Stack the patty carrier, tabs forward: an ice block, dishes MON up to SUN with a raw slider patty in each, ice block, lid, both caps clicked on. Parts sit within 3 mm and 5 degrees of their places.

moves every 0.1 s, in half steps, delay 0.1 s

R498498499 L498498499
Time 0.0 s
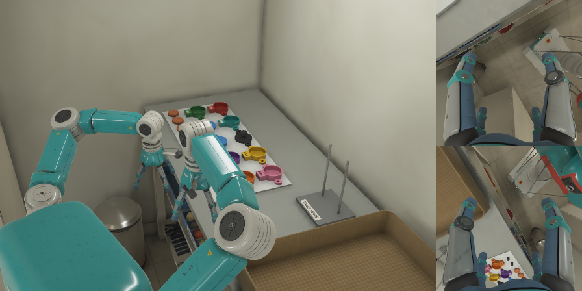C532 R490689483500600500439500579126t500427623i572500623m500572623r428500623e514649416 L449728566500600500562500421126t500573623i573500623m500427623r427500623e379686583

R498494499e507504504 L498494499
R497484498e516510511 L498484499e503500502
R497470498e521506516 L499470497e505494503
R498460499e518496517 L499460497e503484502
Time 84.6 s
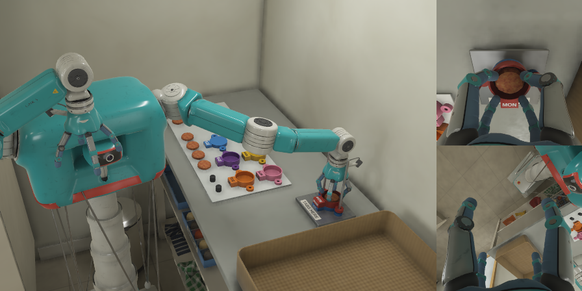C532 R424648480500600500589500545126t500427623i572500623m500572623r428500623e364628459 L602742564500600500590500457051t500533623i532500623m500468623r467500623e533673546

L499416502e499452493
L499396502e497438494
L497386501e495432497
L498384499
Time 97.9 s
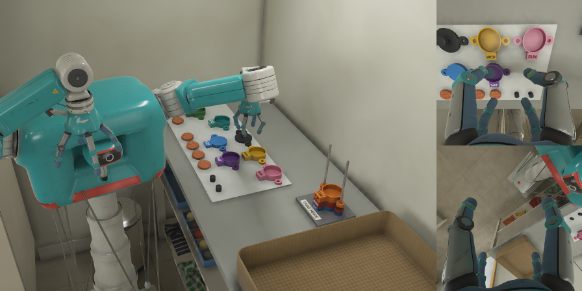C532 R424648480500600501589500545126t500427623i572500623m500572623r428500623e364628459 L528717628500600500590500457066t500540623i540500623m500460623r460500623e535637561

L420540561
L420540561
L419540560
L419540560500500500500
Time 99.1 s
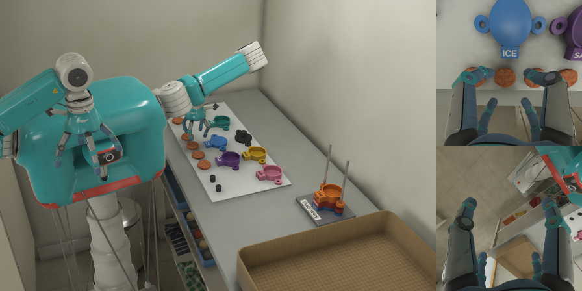C532 R424648480500600500589500545126t500427623i572500623m500572623r428500623e364628459 L480742662500600500591500459066t500540623i540500623m500460623r460500623e532646630

L491502504
L497500501
hold
hold
hold
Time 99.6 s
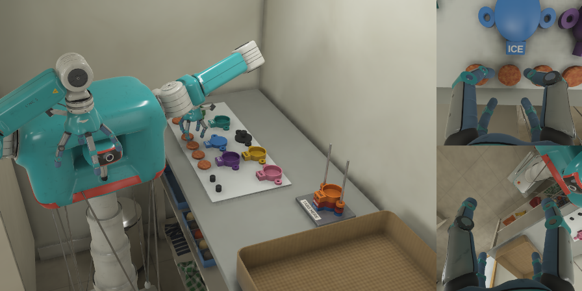C532 R424648480500600500589500545126t500427623i572500623m500572623r428500623e364628459 L478742663500600500591500459066t500540623i540500623m500460623r460500623e529647634

hold
L502500501
hold
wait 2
L497518498
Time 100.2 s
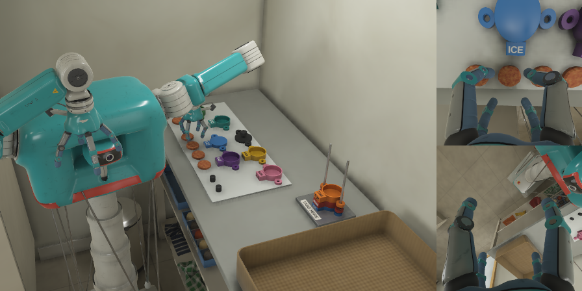C532 R424648480500600500589500545126t500427623i572500623m500572623r428500623e364628459 L478743663500600500591500459066t500540623i540500623m500460623r460500623e529647634

L493540496
L494552499
L496550500
L497536501
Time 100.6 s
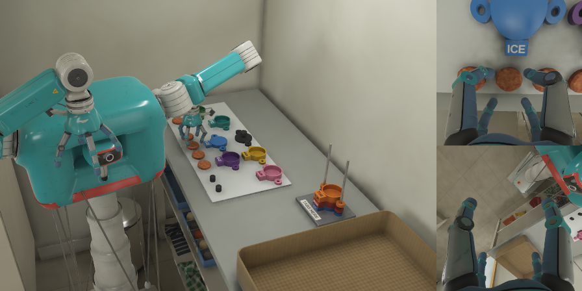C532 R424648480500600500589500545126t500427623i572500623m500572623r428500623e364628459 L477750662500600500591500459066t500540623i540500623m500460623r460500623e526649638

L500520500
L500508500
hold
hold
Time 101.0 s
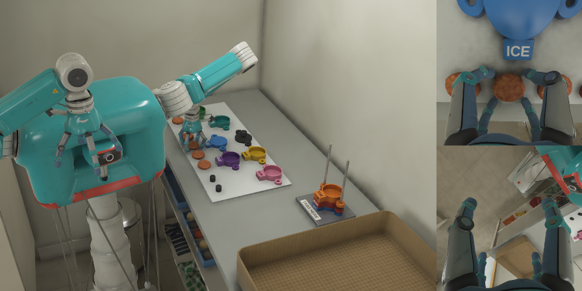C532 R424648480500600500589500545126t500427623i572500623m500572623r428500623e364628459 L477756662500600500591500459066t500540623i540500623m500460623r460500623e524651642

Lt500496500i496500500m500504500r504500500
Lt500488500i488500500m500512500r512500500
Lt500488500r512500500
Lt500498500i498500500m500502500r504500499
Lt500496498i494500498m500507498r507500497
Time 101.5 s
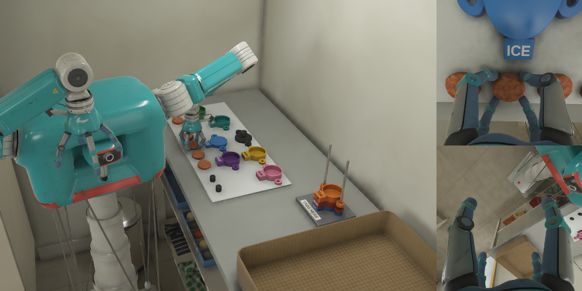C532 R424648480500600500589500545126t500427623i572500623m500572623r428500623e364628459 L477756662500600500591500459050t500531623i532500623m500467623r468500624e524651642

Lt500495498i492500498m500508498r508500497
Lt500494498i491500498m500509498r508500498
hold
hold
L500472500
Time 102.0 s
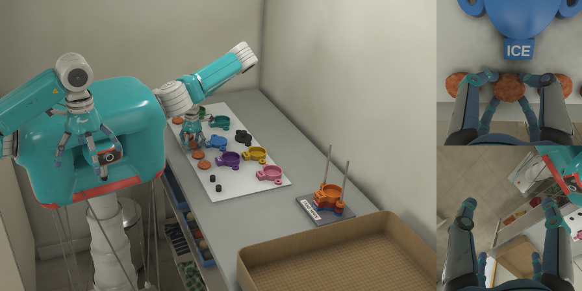C532 R424648480500600500589500545126t500427623i572500623m500572623r428500623e364628459 L477756662500600500591500459049t500531623i532500623m500468623r469500623e524651642

L504444497
L520424488
L539416476
L563428462
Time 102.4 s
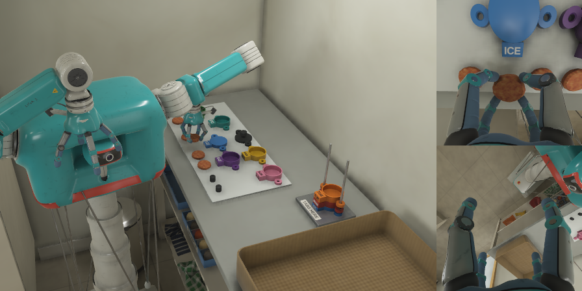C532 R424648480500600500589500545126t500427623i572500623m500572623r428500623e364628459 L481741660500600500591500459048t500530622i531500623m500469623r470500623e532646629

L580446451498500499500
L586456445
L586458445e531488366
L586456445
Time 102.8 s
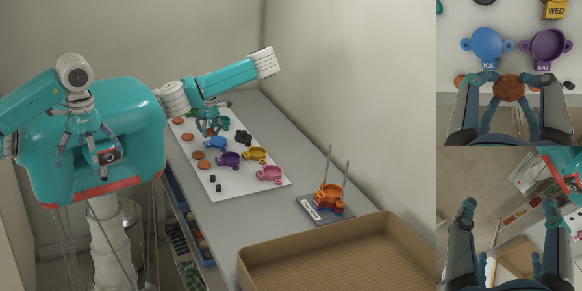C532 R424648480500600500589500545126t500427623i572500623m500572623r428500623e364628459 L497732650500600500591500459048t500530622i531500623m500469623r470500623e540642609

L584456444
L584458444
L584458444
L585456442498502499500
